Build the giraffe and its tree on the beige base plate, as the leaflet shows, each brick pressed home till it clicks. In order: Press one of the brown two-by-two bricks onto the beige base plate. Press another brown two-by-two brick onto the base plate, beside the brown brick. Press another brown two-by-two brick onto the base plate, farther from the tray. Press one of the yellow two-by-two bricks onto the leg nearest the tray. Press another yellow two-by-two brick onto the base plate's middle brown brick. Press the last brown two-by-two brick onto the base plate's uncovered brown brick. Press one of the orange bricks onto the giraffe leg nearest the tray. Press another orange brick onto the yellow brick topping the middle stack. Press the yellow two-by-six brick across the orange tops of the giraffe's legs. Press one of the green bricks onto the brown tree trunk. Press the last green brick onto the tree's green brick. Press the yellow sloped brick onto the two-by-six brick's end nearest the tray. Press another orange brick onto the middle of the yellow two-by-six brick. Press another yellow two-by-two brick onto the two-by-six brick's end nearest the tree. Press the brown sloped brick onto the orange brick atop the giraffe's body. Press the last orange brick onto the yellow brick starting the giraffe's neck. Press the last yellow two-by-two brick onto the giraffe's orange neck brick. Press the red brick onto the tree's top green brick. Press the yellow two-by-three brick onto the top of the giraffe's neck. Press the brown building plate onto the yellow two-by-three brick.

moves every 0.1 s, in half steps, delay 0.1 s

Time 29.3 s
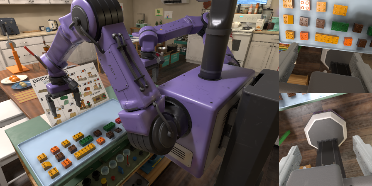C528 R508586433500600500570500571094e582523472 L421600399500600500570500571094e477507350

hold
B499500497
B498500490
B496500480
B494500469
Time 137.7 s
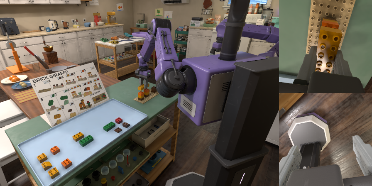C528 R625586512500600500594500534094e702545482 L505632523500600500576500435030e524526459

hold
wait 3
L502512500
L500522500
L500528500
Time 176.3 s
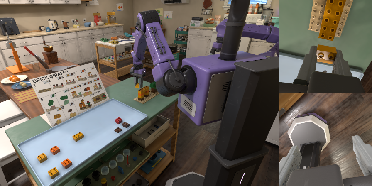C528 R625586512500600500594500534094e702544482 L497625513500600500578500438030e509517448

L516516523
hold
hold
hold
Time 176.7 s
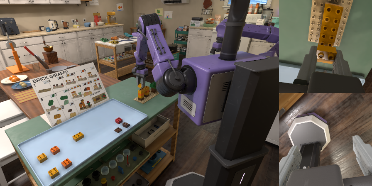C528 R625586512500600500594500534094e702544482 L500627517500600500576500435030e511520452

hold
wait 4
L500510500
L500522500
L500528500500502500500
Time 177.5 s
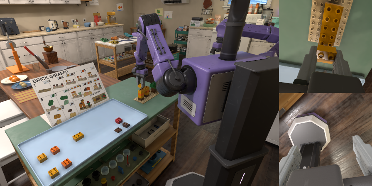C528 R625586512500600500594500534094e702544482 L500628517500600500576500436030e511521452

L500524500
L500518498
L500512498
L500510500
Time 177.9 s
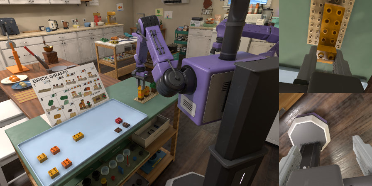C528 R625586512500600500594500534094e702544482 L500632517500600500576500435030e510523454

L500510500
L500510500
L500514500
L500520500
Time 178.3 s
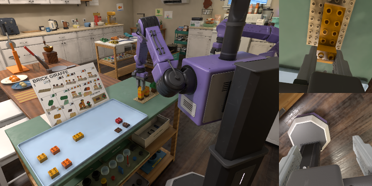C528 R625586512500600500594500534094e702544482 L500633517500600500576500435030e510523454

L500524500498500499500
hold
hold
hold
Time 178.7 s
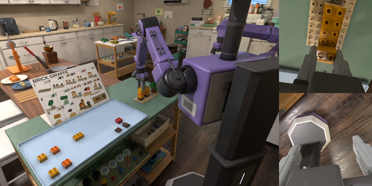C528 R625586512500600501594500534094e702544482 L500634517500600500576500435030e510524455

L500510500
L500502500500500500514
L500500500
hold
hold
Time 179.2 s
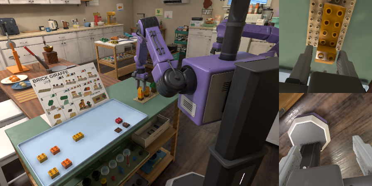C528 R625586512500600500594500534094e702545482 L500634517500600500576500435044e510524455

hold
hold
L500500500
hold
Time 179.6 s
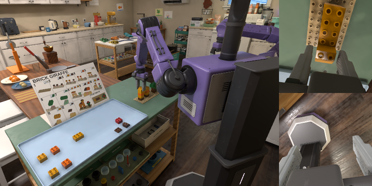C528 R625586512500600500594500534094e702544482 L500634517500600500576500435044e510523455

hold
hold
L500480498e507490494
L497462495e506478482
L480442476e499462463
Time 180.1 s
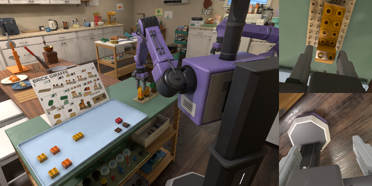C528 R625586512500600500594500534094e702544482 L500633517500600500576500435044e510523454

L461440452
L438460425
L423486408500498498500
L414508398
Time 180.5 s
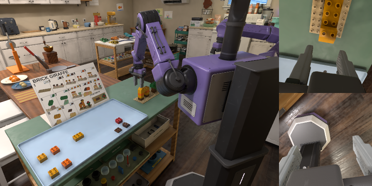C528 R625586512500600500594500534094e702544482 L495624511500600501576501435044e509516446

L412516398
L414518396
L416518395
L416516396
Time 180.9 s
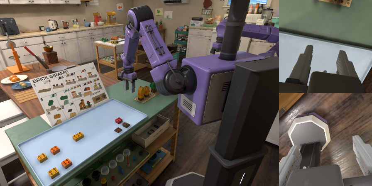C528 R625586512500600500594500534094e702544482 L480626493501600501576500435044e500513436

L414516398499498502500
L412516398
L412518398
L414518396
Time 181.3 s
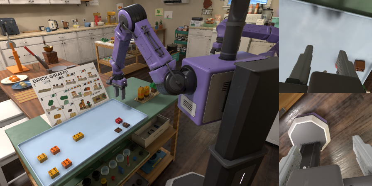C528 R625586512500600500594500534094e702544482 L465629476500600501577500436044e492512425

L414516396
L414516396
L414516396498498500500
L414518396e474516461
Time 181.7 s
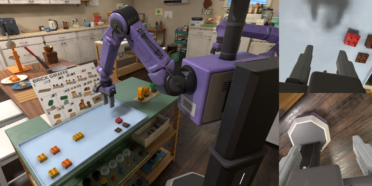C528 R625586512500600500594500534094e702544482 L451631458500600501577500436044e485514414

L412516396e482514480
L412516398e487514497
L412516398e482518501
L414516398e478522502
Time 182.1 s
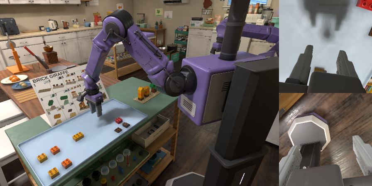C528 R625586512500600500594500534094e702545482 L436635440501600500577500437044e481517408

L414516396e472528503
L414516396500498502500e469534500
L414516396e464540495
L414516398e461546483
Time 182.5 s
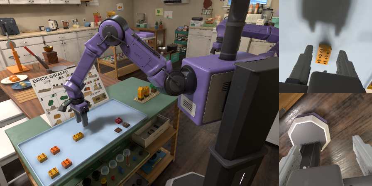C528 R625586512500600500594500534094e702545482 L421637423501600500578500437044e476521408

L414516398e458552472
L417516401e458558473
L423516406e462560471
L436512426498498500500
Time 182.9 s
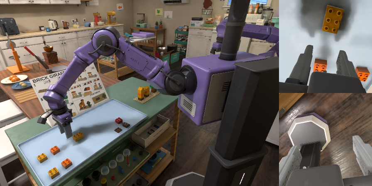C528 R625586512500600500594500534094e702544482 L406640405500600501578500437044e469530404

L453508444
L474504470
hold
hold
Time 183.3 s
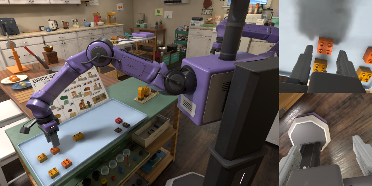C528 R625586512500600500594500534094e702545482 L397642394501600500578499438044e465538400

hold
L500512500500500502497
L498526500
L500544500500500500497
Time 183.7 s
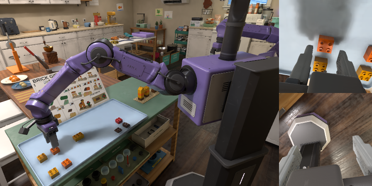C528 R625586512500600500594500534094e702544482 L397642394500600500578500438041e465538400

L500552500
L500552500
L500540500
L500524500
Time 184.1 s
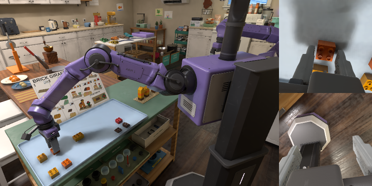C528 R625586512500600500594500534094e702545482 L397650394500600500578500438038e462543399

hold
hold
L500498500500500500497
L500500500500500500496
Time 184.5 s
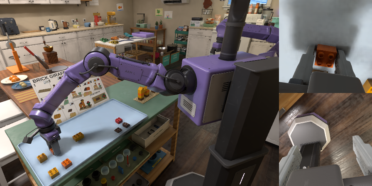C528 R625586512500600500594500534094e702544482 L397654394500600500578500438038e461545398

L500500500500500500497
L500500500
L500498500500500500497
hold
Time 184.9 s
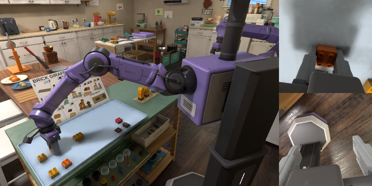C528 R625586512500600500594500534094e702544482 L397654394500600500578500438032e461546398

hold
L500500500
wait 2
L500480500500500500490
L503458503500500500490
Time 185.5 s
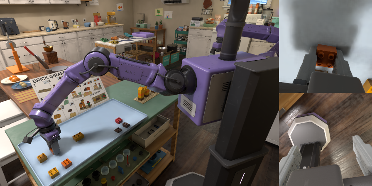C528 R625586512500600500594500534094e702544482 L397653394500600500578500438031e462545398

L515432519500500500490
L535422539
L556434566
L574454587
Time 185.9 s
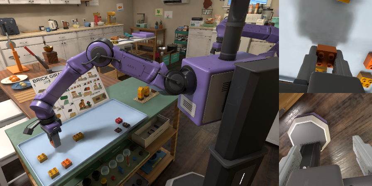C528 R625586512500600500594500534094e702544482 L400643397500600500578500438030e465538401

L585476600
L586482604
L589484605501502498500
L589484605e552454559
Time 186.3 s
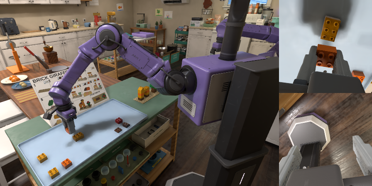C528 R625586512500600500594500534094e702544482 L413638414499600499579500438030e473525409

L589484605
L588484604
L588484604
L588484604500502500500
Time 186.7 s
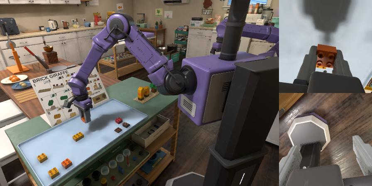C528 R625586512500600500594500534094e702544482 L428635431500600500578500437030e482518419

L589484605
L589484605
L588484604e565484552
L588484604e567488551
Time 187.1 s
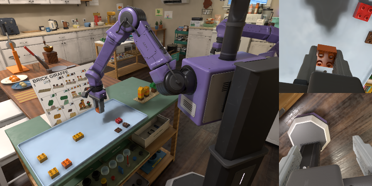C528 R625586512500600500594500534094e702544482 L443632449499600500577500437030e493513428

L588484602e566490549
L588484604e565494543
L588484604501502498500e564498540
L586484604
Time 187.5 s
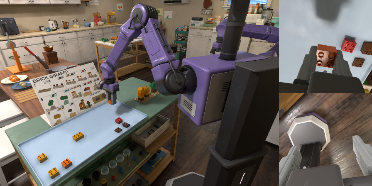C528 R625586512500600500594500534094e702544482 L458629467499600499577500437030e504511437

L586482604
L586482604
L586484604
L586484604
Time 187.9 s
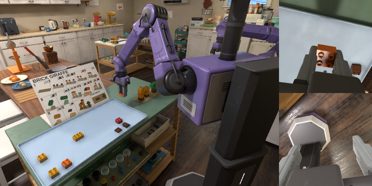C528 R625586512500600500594500534094e702544482 L473626485500600500577500436030e515512443

L586484604500502500500e556518535
L587484606
L589488605e533522531
L588494604e508522525
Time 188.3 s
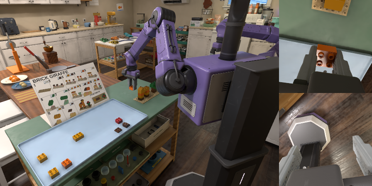C528 R625586512500600500594500534094e702544482 L488624503499600499577500436030e525515449

L583498599e492524525
L574504589e493530529
L554514567
L536522543
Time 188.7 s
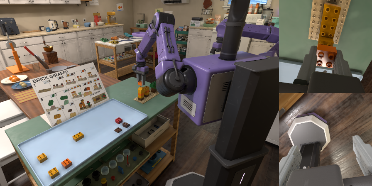C528 R625586512500600500594500534094e702544482 L502623519500600499576500436030e526519454

L516518521502502500500
hold
L500502500
hold
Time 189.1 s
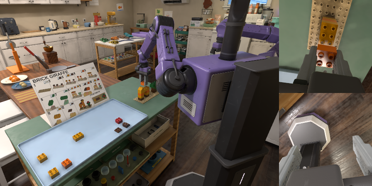C528 R625586512500600500594500534094e702544482 L505626523500600500576500435030e526523458

hold
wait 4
L500508500
L500516500e489506505
L500522500e483508506
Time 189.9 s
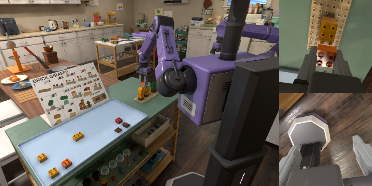C528 R625586512500600500594500534094e702544482 L505626523500600500576500435030e526523458

L498522500e481508505
L498522500
L498522499
L500518498
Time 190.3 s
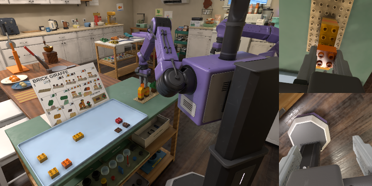C528 R625586512500600500594500534094e702544482 L505630523500600500576500435030e524525459

L500512498
L500508498
L500508500
L500510500
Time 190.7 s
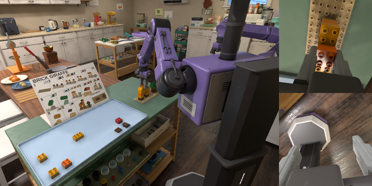C528 R625586512500600500594500534094e702544482 L505633523500600500576500435030e523526460

L500514500
L500518500
L500522500
L500520500498500499500
